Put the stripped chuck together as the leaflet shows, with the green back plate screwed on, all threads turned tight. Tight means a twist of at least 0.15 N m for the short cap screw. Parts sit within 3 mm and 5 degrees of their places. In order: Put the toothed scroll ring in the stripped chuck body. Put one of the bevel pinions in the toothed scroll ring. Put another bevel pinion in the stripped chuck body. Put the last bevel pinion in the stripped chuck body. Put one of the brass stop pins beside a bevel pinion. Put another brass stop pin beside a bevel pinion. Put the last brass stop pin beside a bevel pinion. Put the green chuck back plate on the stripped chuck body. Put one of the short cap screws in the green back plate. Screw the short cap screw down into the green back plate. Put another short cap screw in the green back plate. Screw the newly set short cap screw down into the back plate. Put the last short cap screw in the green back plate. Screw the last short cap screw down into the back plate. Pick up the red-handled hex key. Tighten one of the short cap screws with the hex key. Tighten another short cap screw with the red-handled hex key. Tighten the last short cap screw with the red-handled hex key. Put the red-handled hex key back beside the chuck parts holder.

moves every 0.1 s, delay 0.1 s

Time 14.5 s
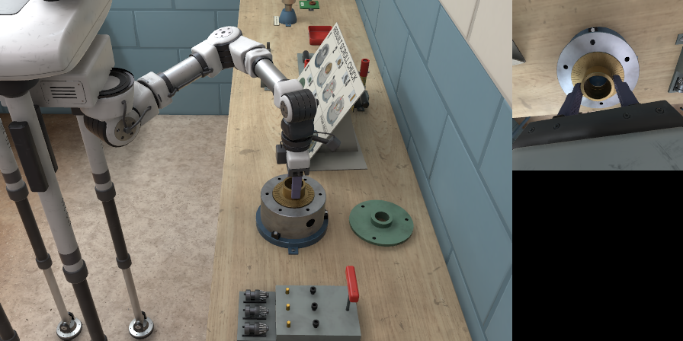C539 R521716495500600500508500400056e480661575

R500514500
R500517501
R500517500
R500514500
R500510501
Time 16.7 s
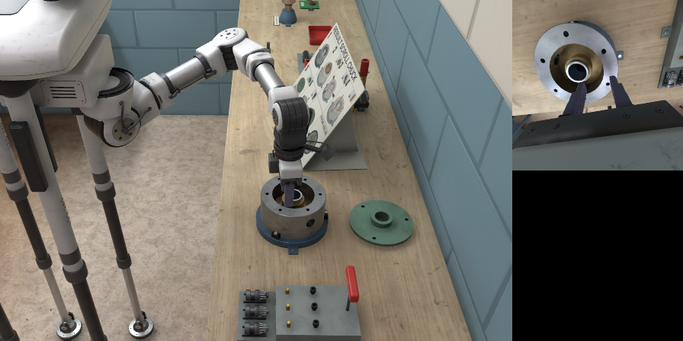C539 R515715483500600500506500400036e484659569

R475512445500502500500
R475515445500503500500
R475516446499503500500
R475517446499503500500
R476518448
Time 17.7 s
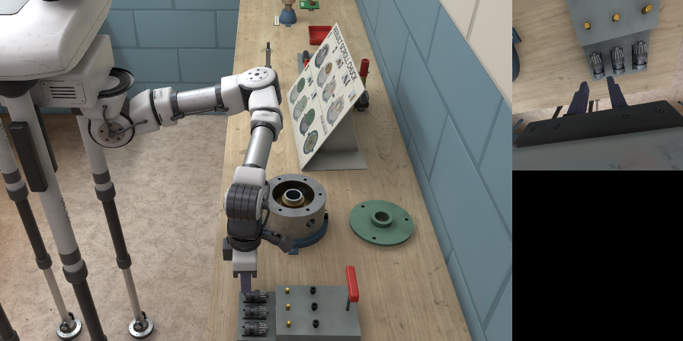C539 R493730434500600500499500400034e502663524

hold
hold
hold
R500505501
R500511502
R500516502
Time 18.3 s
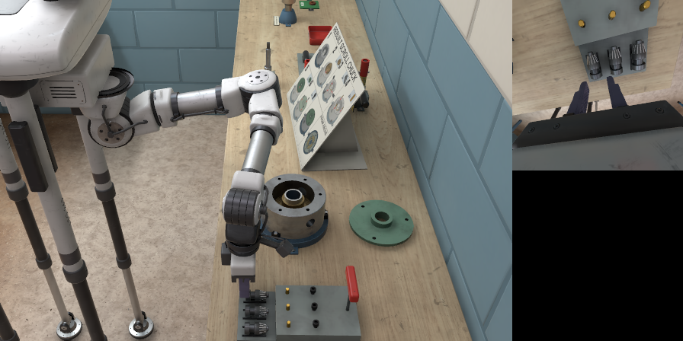C539 R492733433500600500499500400034e502665523

R500518501500501500500
R500517500
R500514500
R500507500
hold
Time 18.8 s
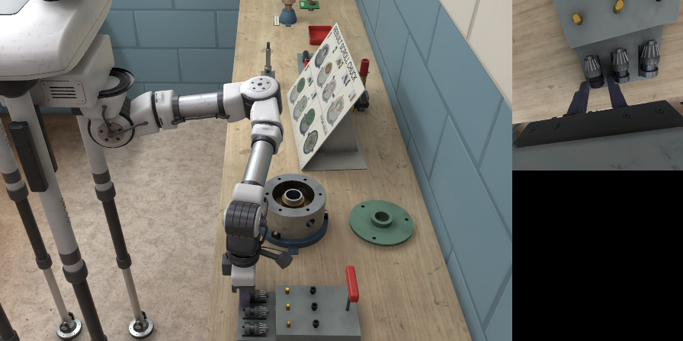C539 R492741434500600500498500400034e503669522

hold
R500500500500500500476
hold
hold
hold
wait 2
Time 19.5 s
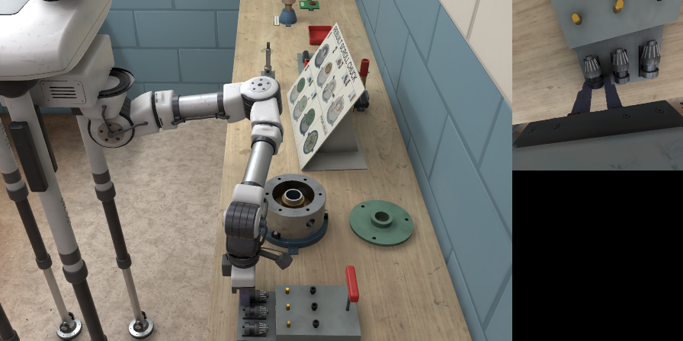C539 R492741433500600499498499400024e503669522

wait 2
R500493501
R499485503
R493474512
R487467525
R483476541
R482484554
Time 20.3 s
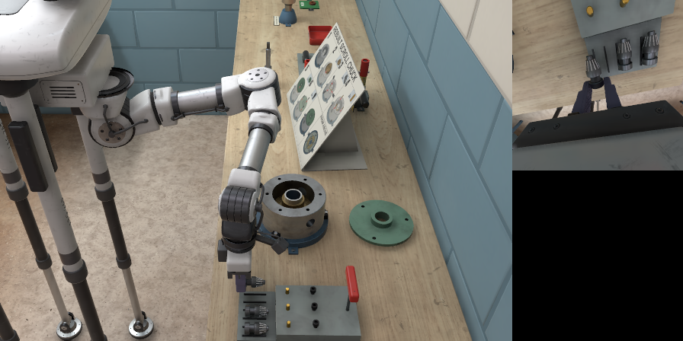C539 R489732439500600499498499400023e501664528

R484490563
R488493567
R495497568501499501500e468502569
R501500567e462507568
R506502562501500501500
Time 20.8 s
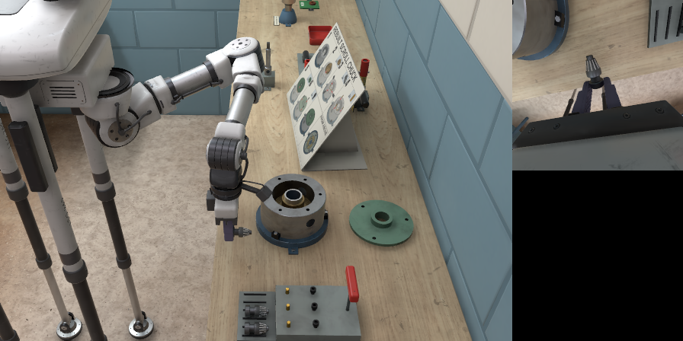C539 R483727471500600499498499400023e490661561

R508504553
R508505537
R507506522
R504504509
hold
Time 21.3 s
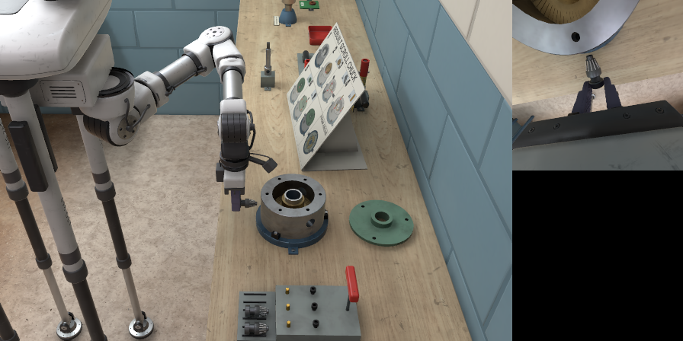C539 R486729495500600500498500400023e472665584

R500500500
hold
R501500500
R505499500
R510499499
R514499499
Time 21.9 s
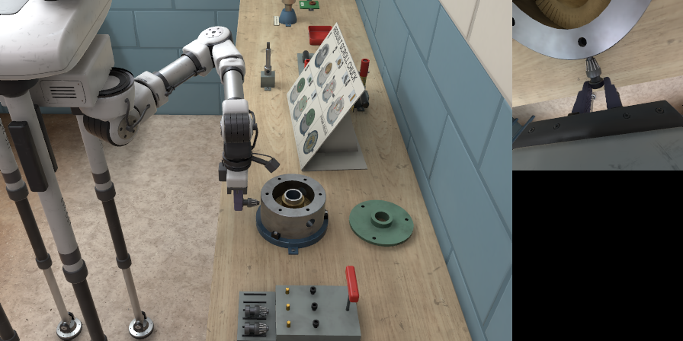C539 R488729495500600500498500400023e472665584

R515499499
R516499500
R516499500
R514500500
R512500500500500499500
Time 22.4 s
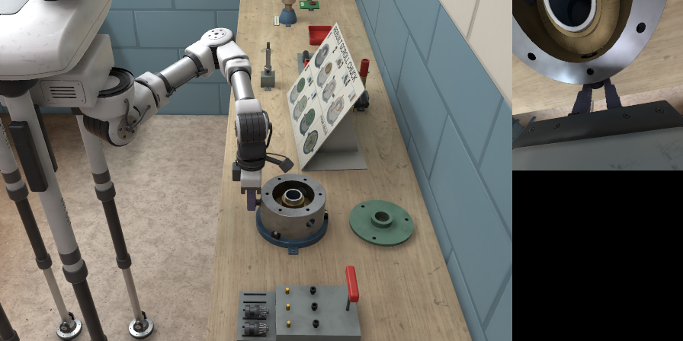C539 R497729495499600500498500400023e474665582

R507500500
hold
hold
R500499500
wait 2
R500500500500500500510
R500500500500500500508
hold
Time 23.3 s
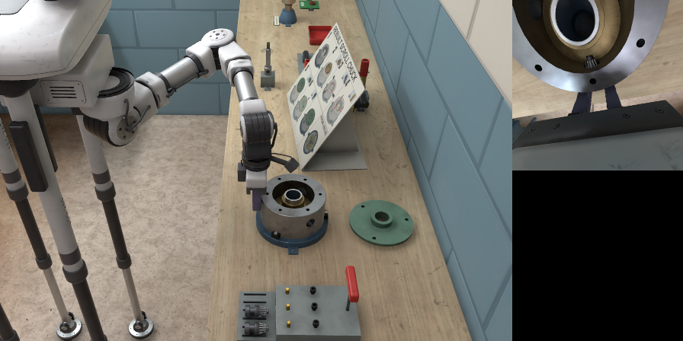C539 R498729495500600500498500400023e475665582

hold
hold
hold
R498499500500500499500
R496498500500500497500
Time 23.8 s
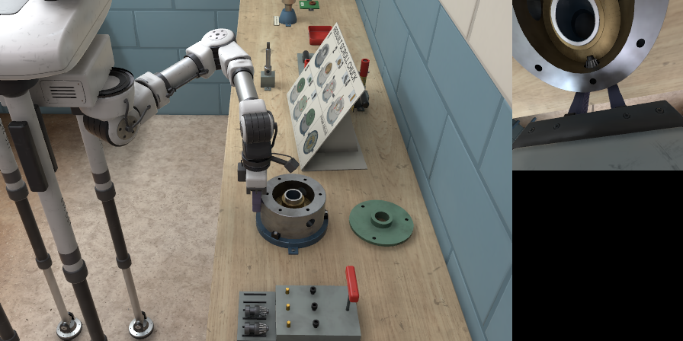C539 R498729495500600500498500400031e475665582

R494497500500500495500
R494497500500500495500
R495497500500500496500
hold
hold
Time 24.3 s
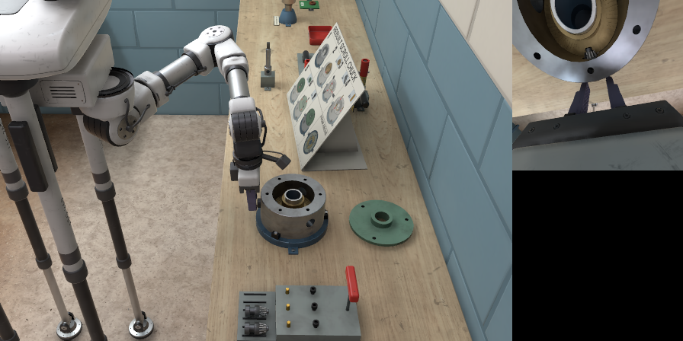C539 R496728495508600500498500400031e473663583

hold
R500500500500500500469
hold
hold
hold
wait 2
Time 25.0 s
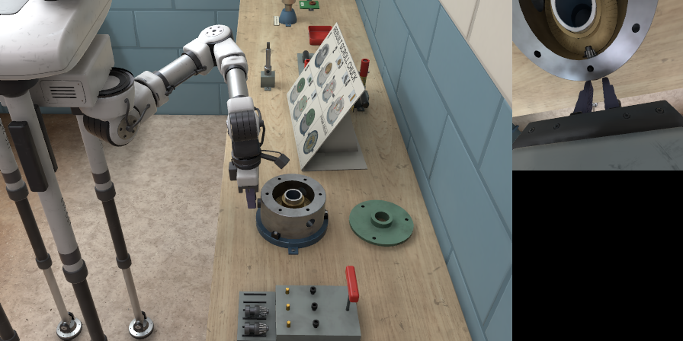C539 R496728495508600500498500400011e473663583

hold
hold
R502500500
R505500500
R508500500
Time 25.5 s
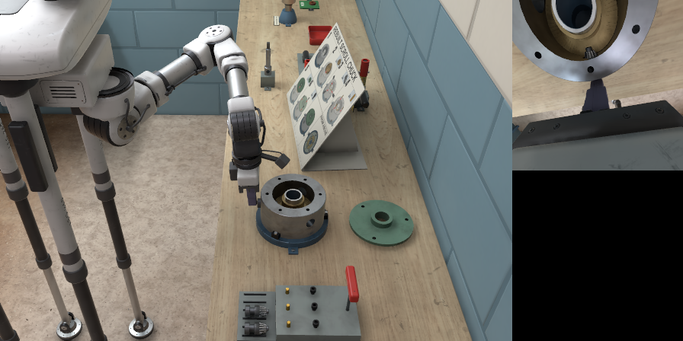C539 R496728495508600500498500400000e473663583

R508500500
R506500500
hold
R502500500
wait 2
R498497500
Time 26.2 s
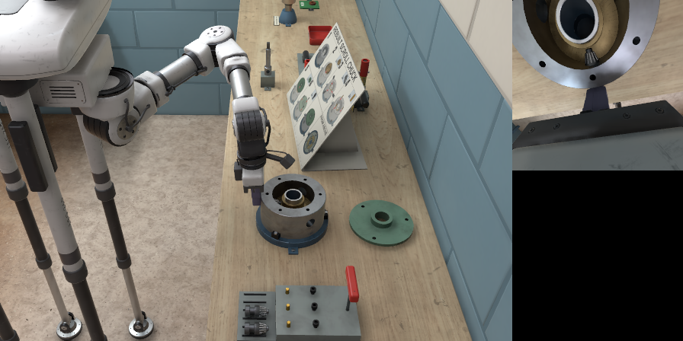C539 R499728495507600500498500400000e474664582

R494493500
R491484499
R491477495500500500534
R492479483
R493485469500500501500
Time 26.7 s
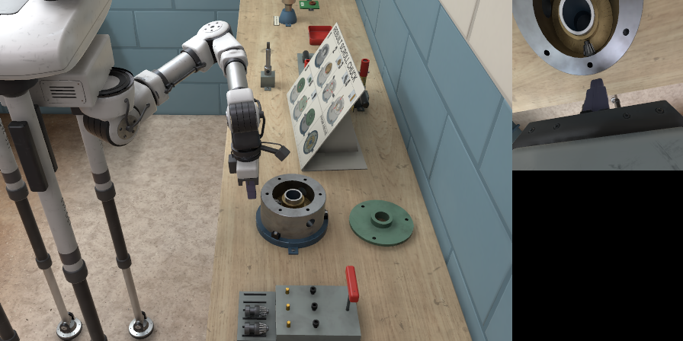C539 R495720493508600500499500400000e473660582

R495494454500500502500
R496501443500500502500
R497506438500500502500
R497508438
R498511439499500501500
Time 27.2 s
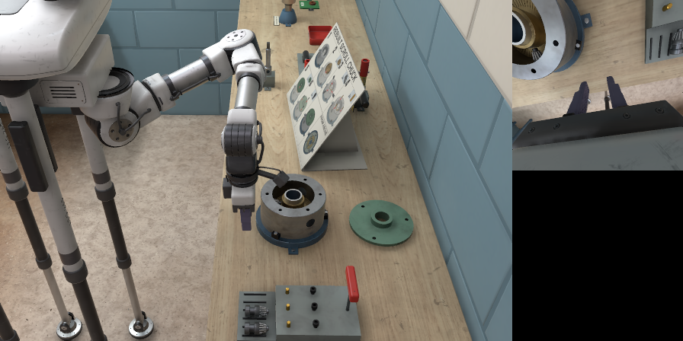C539 R493720463504600501499501400034e493656553

R499512439499500502500
R500514439
R499515441499500501500
R499515447499500501500
R500514456499500501500
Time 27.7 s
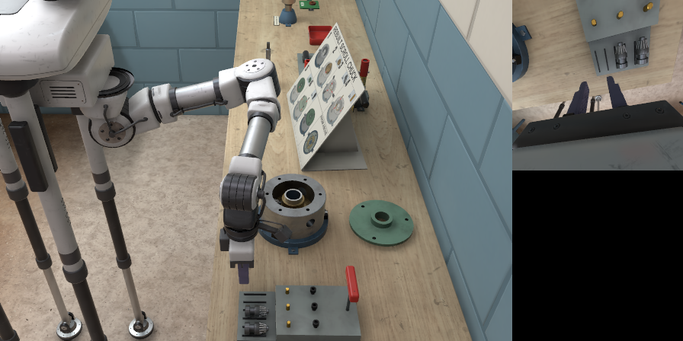C539 R492726434501600500499500400034e501659526

R501513471
R501510484
R501505493
hold
hold
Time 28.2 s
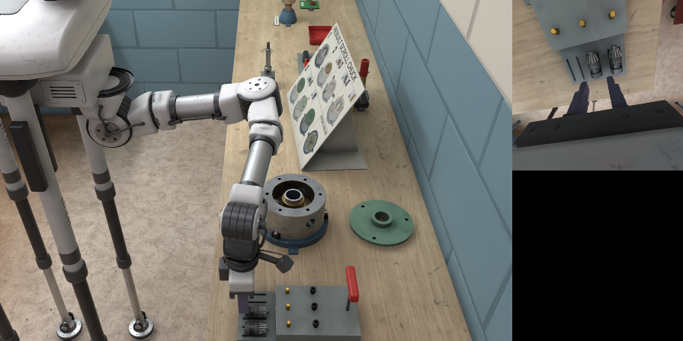C539 R492731423500600500499500400034e502663512

R500500501
hold
R500505501
R500510501
R500516501
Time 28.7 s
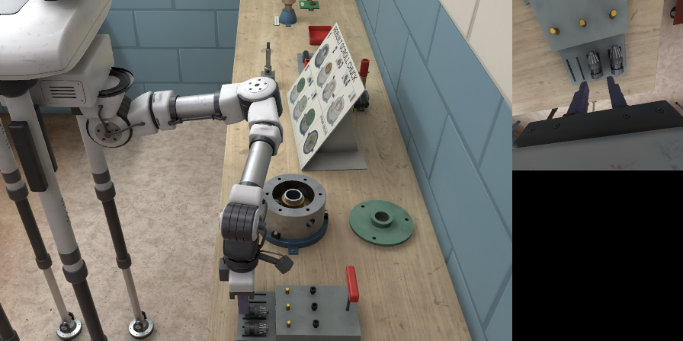C539 R492733423500600500499500400034e502664512

R500519500
R501517500
R501513500
R500507500
hold
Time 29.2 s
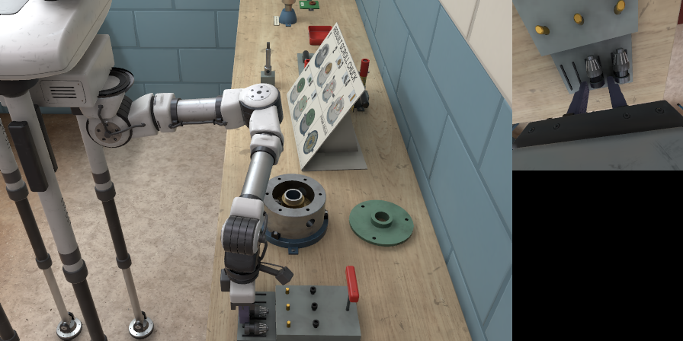C539 R492741423500600500499500400034e502668512

hold
R500500500500500500476
hold
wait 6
R500494501
R501487502501498500500
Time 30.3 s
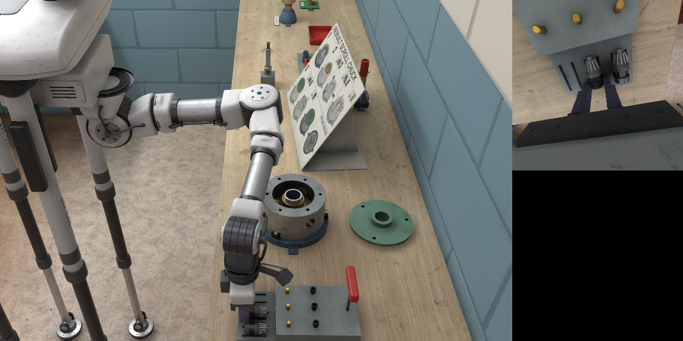C539 R492741423500600499498499400024e502668512

R507476507500488500500
R515465514500474500500
R525470525500462500500
R534483531500455500500
R539489534500451500500
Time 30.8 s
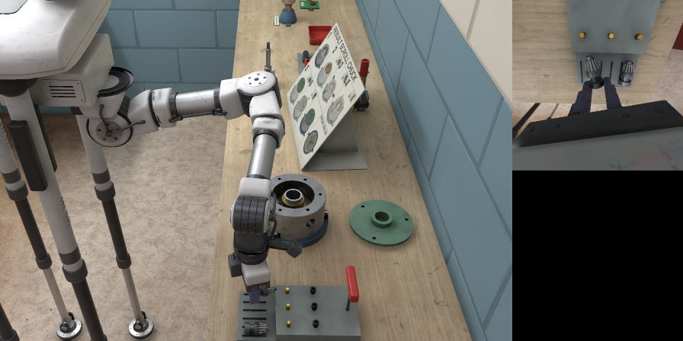C539 R498731429500600500532500405023e502662519

R538492535500449499500
R538495535500448499500
R539497535500449499500
R540498535499449500500
R539499535499450499500
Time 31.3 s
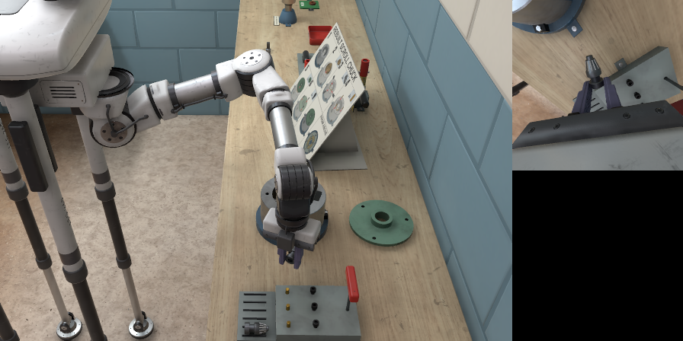C539 R521727449500600500598500479023e498656537

R536501534500455499500
R532503529500462500500
R523505520500473500500
R513505512500484499500
R505503505
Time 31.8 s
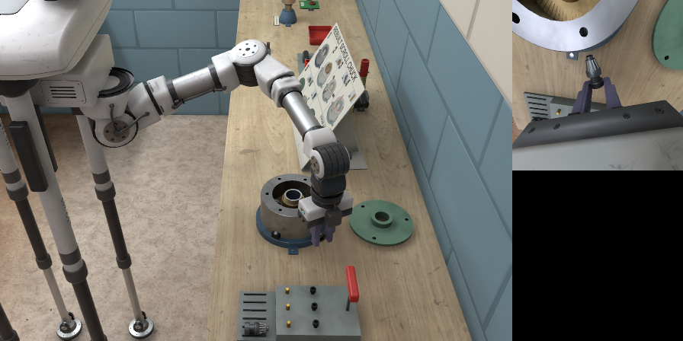C539 R536728463500600500590501543023e496656543

R502501502500498500500
R500500500
hold
hold
hold
R500499499
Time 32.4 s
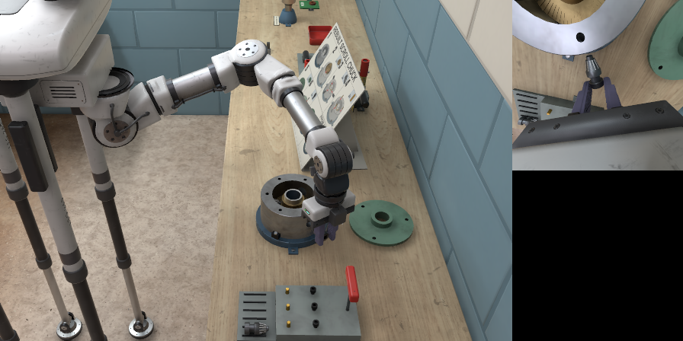C539 R538729464500600500587500549023e496656544

hold
hold
hold
R498500504
R495500509
R493500513
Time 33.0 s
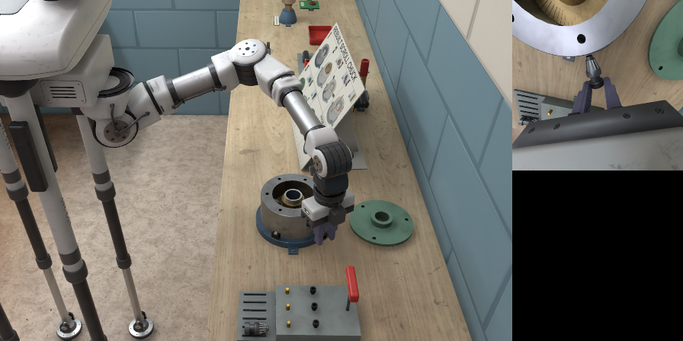C539 R537729465500600500587500549023e496656544

R493500514
R492500514
R492500514
R493499513
R494499511501500501500
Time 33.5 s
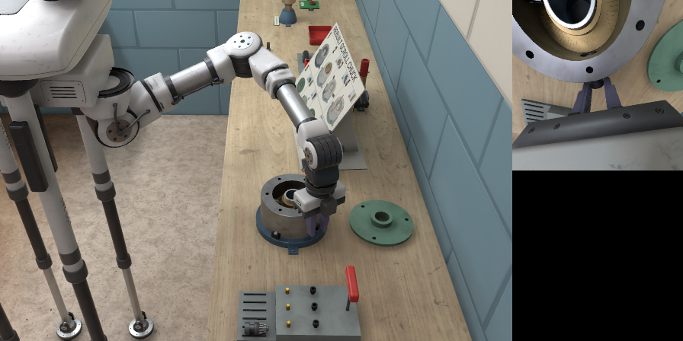C539 R533729472500600499587500549023e493654551

hold
R499499502
hold
hold
R500499501500500499510
R500499501500500499508
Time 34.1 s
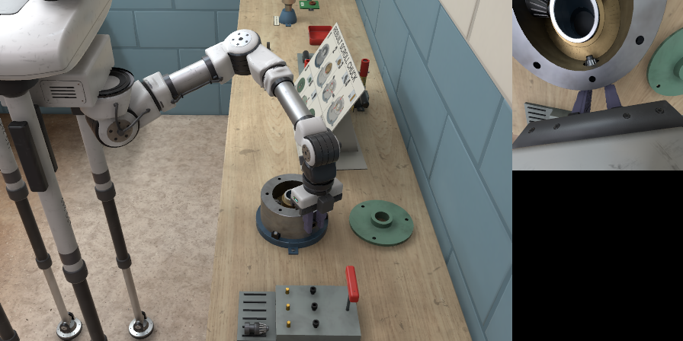C539 R532730475500600500587500549023e491654554

hold
hold
R501499498501500501500
R502498496503500502500
R502497494504501503500
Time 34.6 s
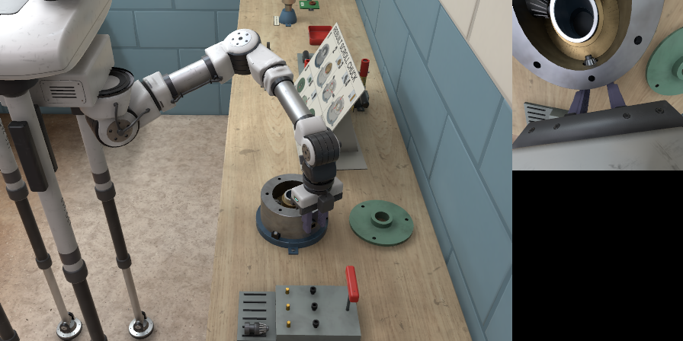C539 R532729474500600501587500549031e492653553

R503497494504500503500
R502498495504500502500
R501499498
hold
hold
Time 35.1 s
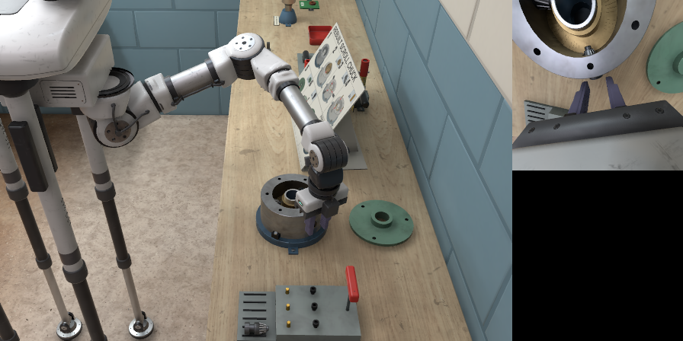C539 R533728472496600507587500548031e494653547

R500500500500500500469
hold
hold
hold
hold
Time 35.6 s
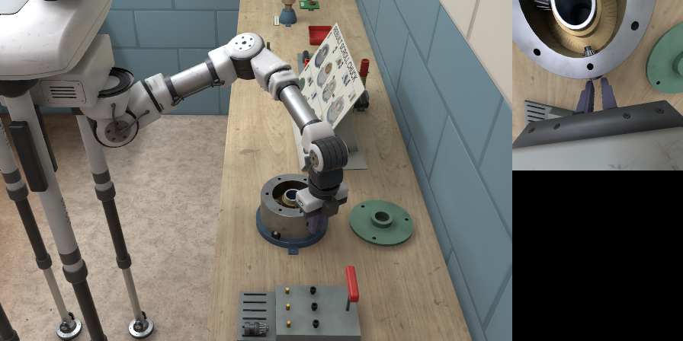C539 R533728472496600507587500548007e494653547

hold
R499500501
R498500504
R497500507
R496500508
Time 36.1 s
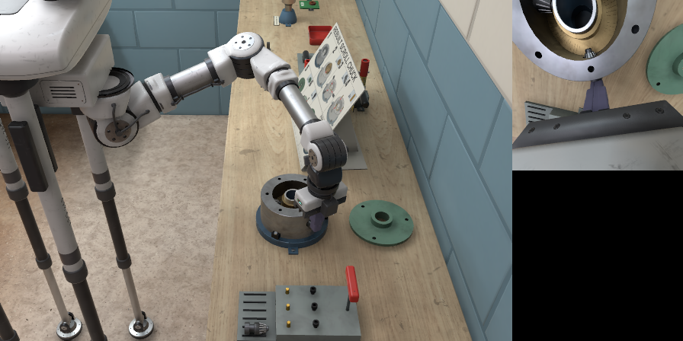C539 R533728473496600507587500548000e494653547

R496500506
hold
hold
hold
R502497497
R504492493
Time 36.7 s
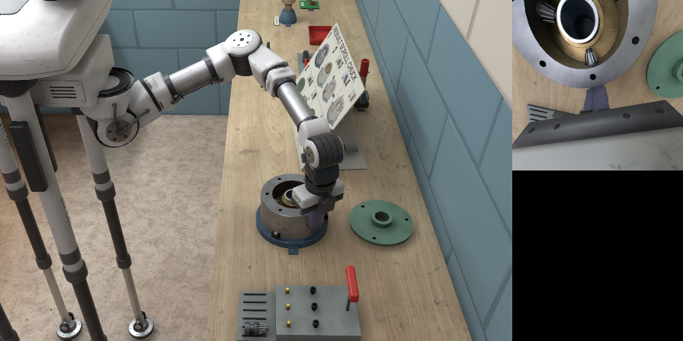C539 R532728475496600507587500548000e493652550

R504484490500499500500
R501478488499496500534
R493479480499492499500e504502491
R484485469499487499500e507506486
R475494458499482499500
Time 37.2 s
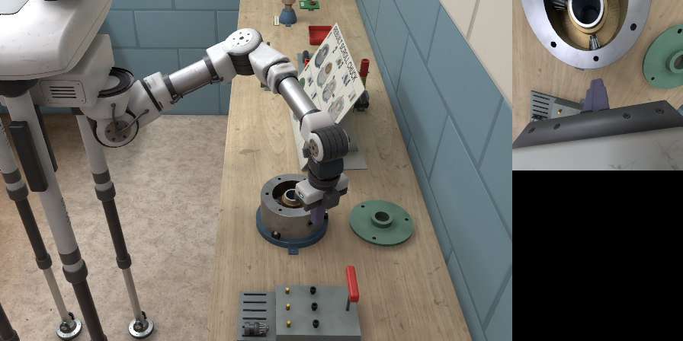C539 R532720469496600506584500554000e494651546

R468500451499478499500
R465506449498475499500
R464509450498474498500e509509468
R464511450498473498500e509513466
R464513450499473498500
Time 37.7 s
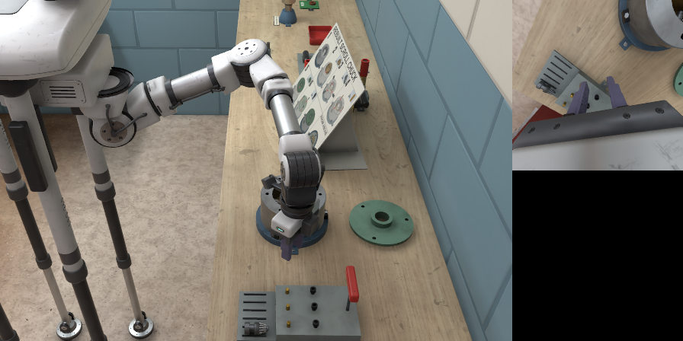C539 R513721442497600502552500585034e499653527

R464514451499474498500
R465515453498476498500
R470515458499479499500
R475514465499483499500
R482512476499488499500
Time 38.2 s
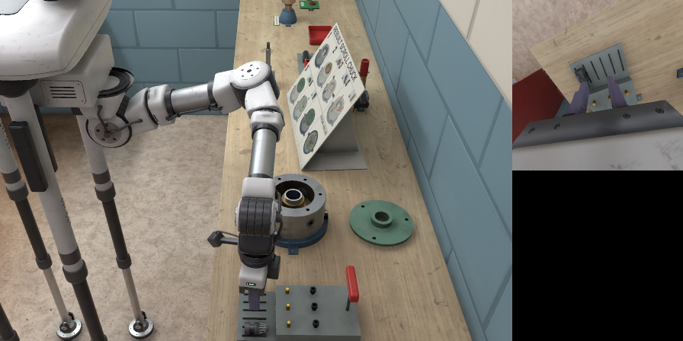C539 R497728419499600501514499599034e499653508

R490509488499493499500
R496505495500497500500
R499502499500499500500
R500500500
hold
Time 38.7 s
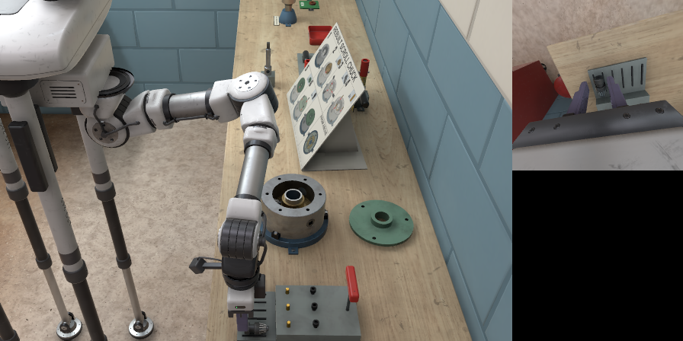C539 R492732412500600500501500600034e498654501

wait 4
R501500500
hold
hold
hold
R500505501
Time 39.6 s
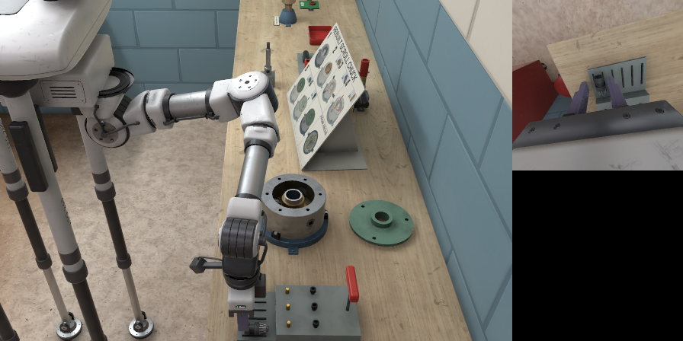C539 R492732413500600500502500600034e498654501

R500511501
R500516501
R500518500
R500517500
R500513500
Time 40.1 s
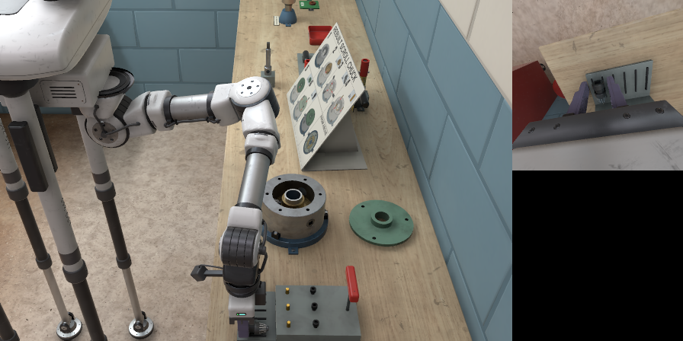C539 R492739413500600500501500600034e499658500

R500507500
R500502500
hold
R500500500500500500476
hold
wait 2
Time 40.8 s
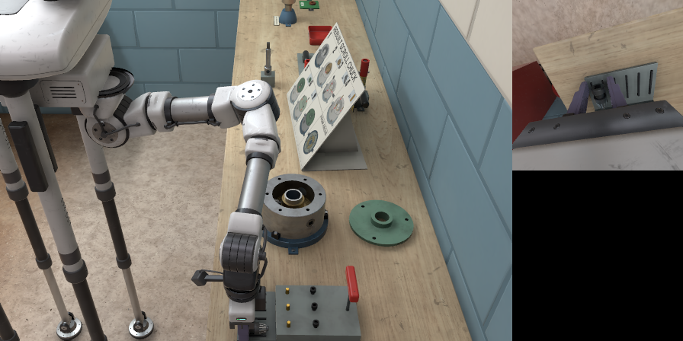C539 R492741413500600500501500600033e499659500

hold
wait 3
R500493501
R501486503500502500500
R504475512500507500500
R509465524500514500500
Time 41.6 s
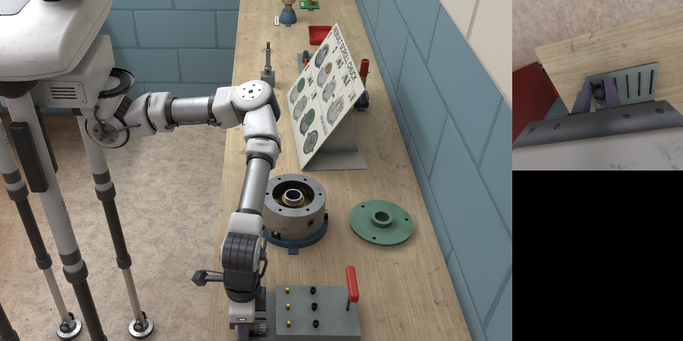C539 R492741413500600500502500600024e499659501

R516472539501520500500
R521477549501525500500
R523478555501528500500
R523479557501530500500
R524482558501531501500
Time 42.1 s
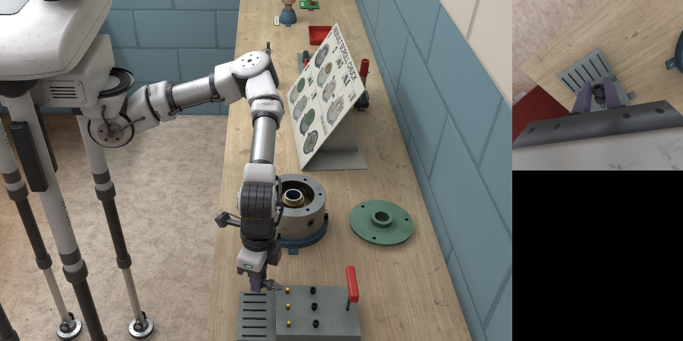C539 R501725434500600499540500592023e499651523

R524484558501532501500
R524485559501533501500
R524486559501533500500
R525488559501533500500
R525489559501533500500e481512544
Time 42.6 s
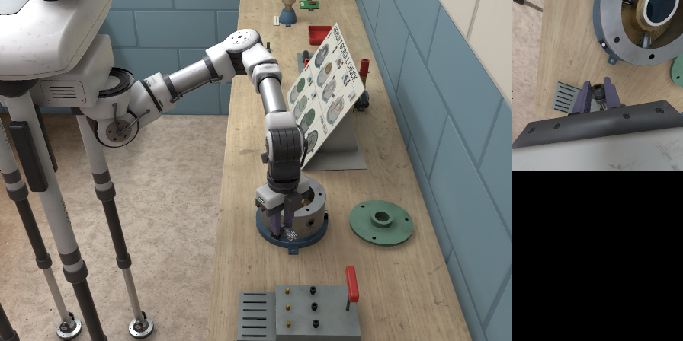C539 R515716468500600500588500548023e489653557

R525489559500533501500
R525490560500533501500
R525493560501532500500
R524496560501531500500
R524500559500530500500
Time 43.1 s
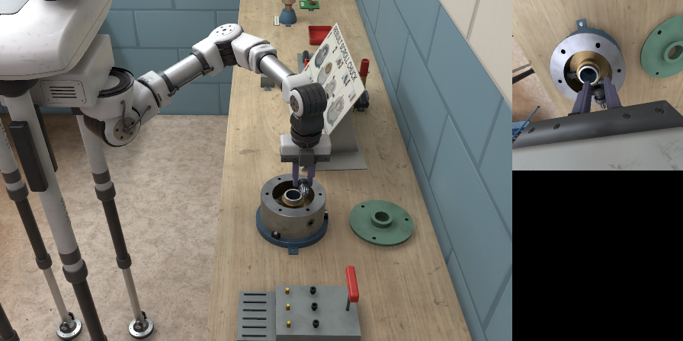C539 R529711500500600500600500491023e478659577

R523505556500528500500
R519513545501523500500
R514522532501518500500
R508532517500511500500
R502537506500505500500
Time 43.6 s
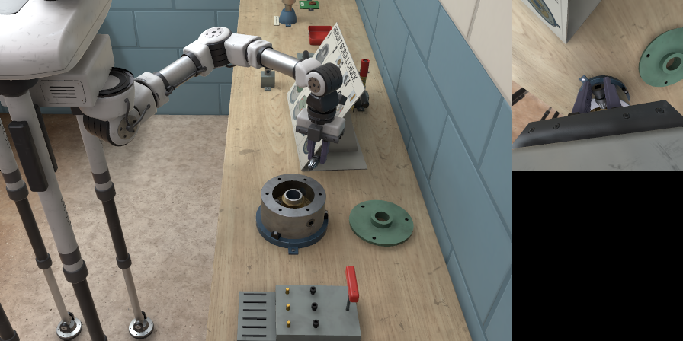C539 R539718524500600500587500451023e472668585

R500530501
R500520500
R500510499
hold
hold
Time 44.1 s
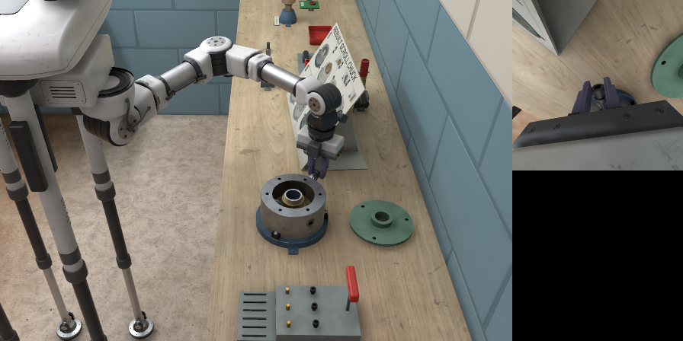C539 R539730524500600500586500449023e472673585

hold
hold
R497499496
R494499491
R493499488
R492499486
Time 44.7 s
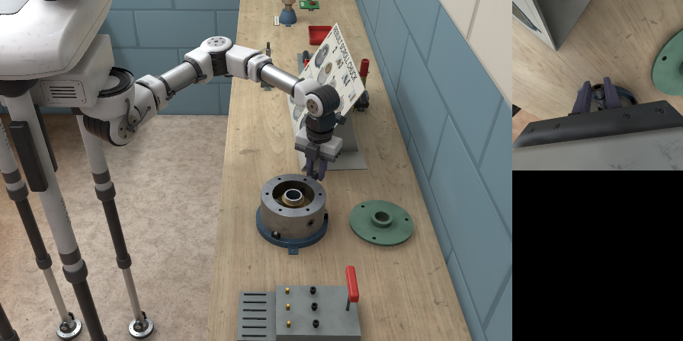C539 R537730522500600500586500449023e472672585

R492500485
R492500486
R492500487
R494500489
R496500494
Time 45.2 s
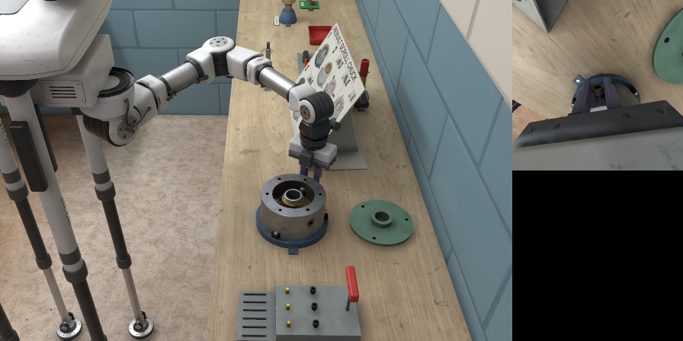C539 R533729514500600500586500449023e475672583

hold
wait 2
R500500500500500500510
R500500500500500500508
hold
hold
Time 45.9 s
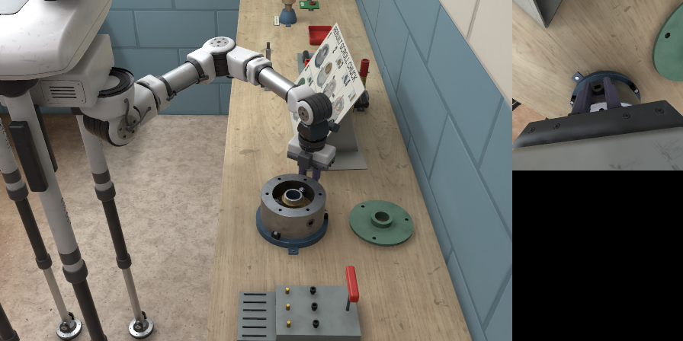C539 R532729514500600500586500449031e475672583

hold
hold
R501499501499500501500
R503497504497500502500
R504496505496500502500
R503496506496500502500
